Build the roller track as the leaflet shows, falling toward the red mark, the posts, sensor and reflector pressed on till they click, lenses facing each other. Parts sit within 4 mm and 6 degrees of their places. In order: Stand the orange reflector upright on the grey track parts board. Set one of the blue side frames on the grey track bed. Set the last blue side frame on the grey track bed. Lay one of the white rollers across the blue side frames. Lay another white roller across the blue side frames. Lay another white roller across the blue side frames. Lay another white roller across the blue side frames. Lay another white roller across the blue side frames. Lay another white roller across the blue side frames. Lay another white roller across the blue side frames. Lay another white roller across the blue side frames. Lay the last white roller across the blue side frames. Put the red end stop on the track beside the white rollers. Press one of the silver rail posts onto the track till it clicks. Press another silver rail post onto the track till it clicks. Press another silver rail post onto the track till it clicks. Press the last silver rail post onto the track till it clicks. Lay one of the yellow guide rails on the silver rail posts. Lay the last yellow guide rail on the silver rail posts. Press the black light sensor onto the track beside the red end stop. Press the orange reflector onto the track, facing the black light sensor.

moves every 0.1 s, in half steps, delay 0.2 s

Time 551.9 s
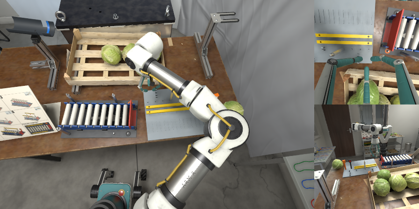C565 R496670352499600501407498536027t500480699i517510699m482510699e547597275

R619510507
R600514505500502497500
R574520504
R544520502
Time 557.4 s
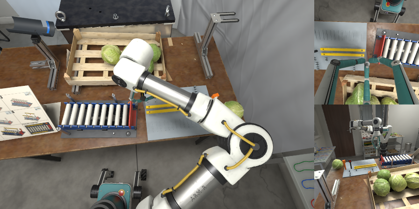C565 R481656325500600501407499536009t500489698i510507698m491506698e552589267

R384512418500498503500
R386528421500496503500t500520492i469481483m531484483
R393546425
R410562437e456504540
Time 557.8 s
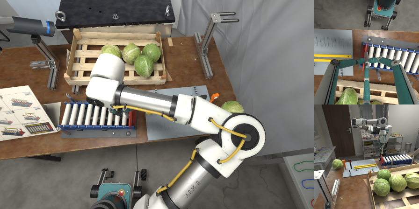C565 R464657313498600501406498535009t500489698i510507698m491506698e546585271

R428570450
R451572464500498503500
R468570476
R483564486
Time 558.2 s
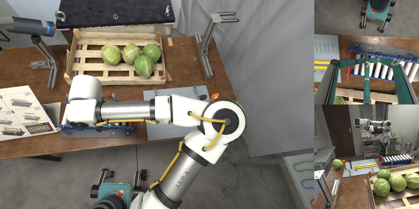C565 R448667302498600501406498534009t500489698i510506698m491506698e537584279

R492554491i469482483m529482484
R494534494
R497516497
hold
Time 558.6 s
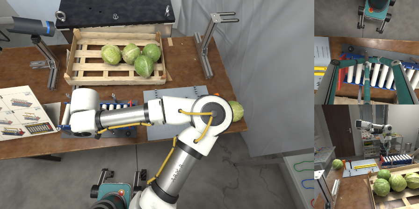C565 R444679299497600501406497533009t500489698i510506698m491506698e534591283

hold
hold
R497500500499498499500
R497504500
R497508500
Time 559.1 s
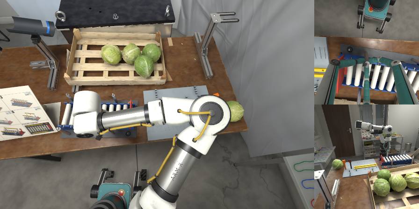C565 R444681299497600501406496533009t500489698i510506698m491505698e535591283

R497510500
R499510499
R499508499
R499506499
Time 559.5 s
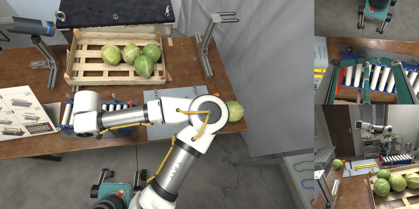C565 R443682300497600501405497532009t500489698i510506698m491505698e534592284

R499504499
R499508499
R497514497e503504500
R497516497
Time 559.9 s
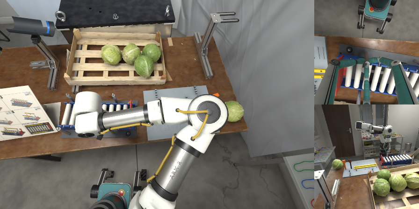C565 R444684300497600501405497532009t500489698i510506698m491505698e534593285

R497516497500500500500i468483483m531484484
R499516499
R499516499
hold
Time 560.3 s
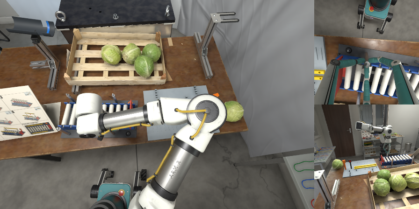C565 R443686300497600500405497532009t500489698i510506698m491505698e534594285

hold
hold
R499502499
R499494499t501520493m530482484
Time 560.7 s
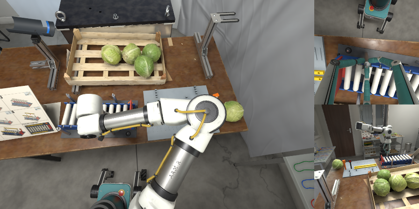C565 R443687300497600501405497532009t500489698i510506697m491506697e534594285

R499492499
hold
hold
hold
Rt500511497i483491493m516491493
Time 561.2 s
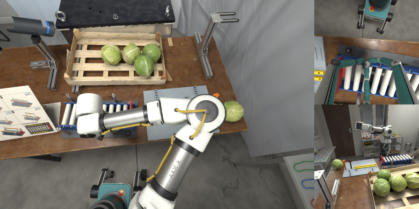C565 R443687300497600500405497532009t500488698i510506697m491506698e533594285

Rt500500499i499500500m501500500
Rt500499500i501500500m499501500
Rt500499500i501501500
Rt500498500i501501499m499501499
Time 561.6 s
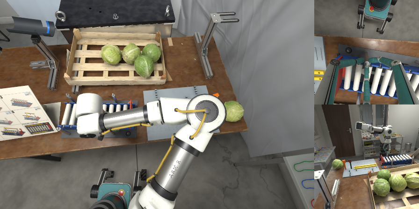C565 R443686300497600500405497532012t500487698i511506698m490506698e534594285

hold
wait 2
R499488499t500499501i501500501m498501501
R499470499t500498501i502501502m497502502
R506448500500502500500t500493501i507504502m492504502
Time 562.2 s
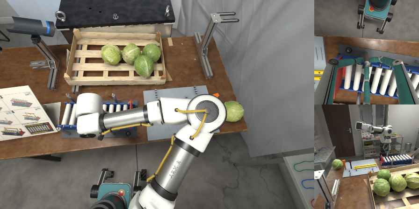C565 R444686300497600500405497532016t500485698i513508697m488507698e534594285

R518430507500504500500
R544432519500512500500t500495500
R576448535499524499500i502501500m498501500e559486448
R600468545499534499500e574502439
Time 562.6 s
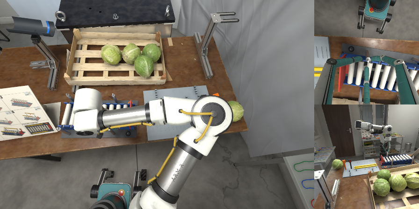C565 R446678301497600501406497533032t500478699i519511700m481511700e535590283

R613482549499538499500e574510436
R615490552500540497500
R615494552500540497500
R615496552500542497500
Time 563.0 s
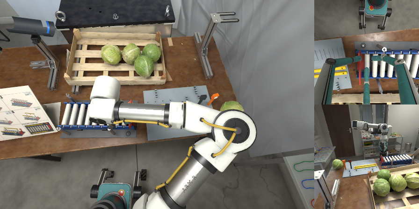C565 R465672310497600500415498553034t500476699i521512700m480512700e549590271

R615496552500542497500
R617498554500540497500e546522450
R617500554500540497500e536516457
R615504552500540497500
